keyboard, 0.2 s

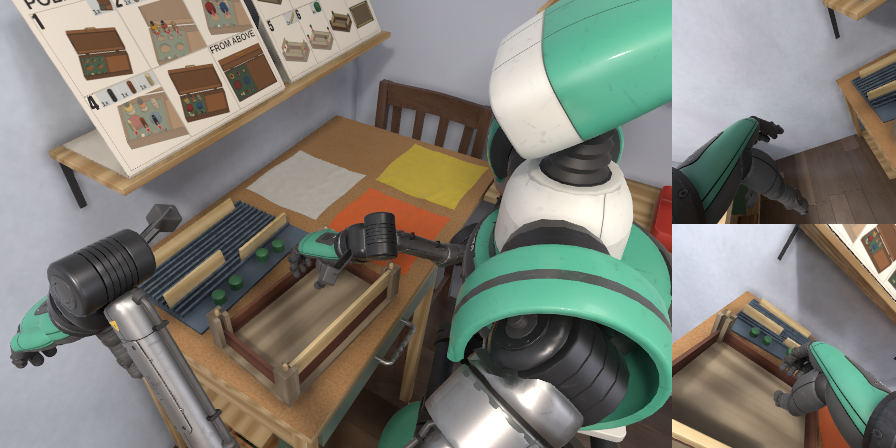R -50 657 606, -15 98 9, -77 -17 62, 31, tips 12 30 124, 21 77 126, 4 76 125, -13 77 121, -27 79 110. L -288 474 316, 0 100 0, 94 0 -33, 96, tips 15 12 123, 21 -106 124, 4 -106 125, -13 -107 122, -28 -104 102. Base. Camera 1585, 0 65 76, 100 0 0

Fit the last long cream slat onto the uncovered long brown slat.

R> a32 w27 i1
